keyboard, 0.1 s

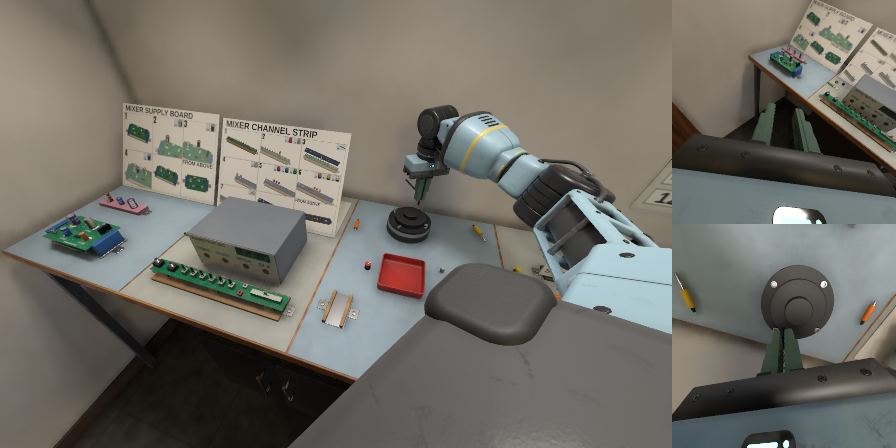R 242 418 627, 1 100 0, -97 1 -23, 4. L -565 271 43, -29 41 86, 95 0 31, 25. Base. Head -40 40. Camera 534, 0 64 77, 100 0 0

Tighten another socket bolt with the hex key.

R> d5 f4 w4 x4
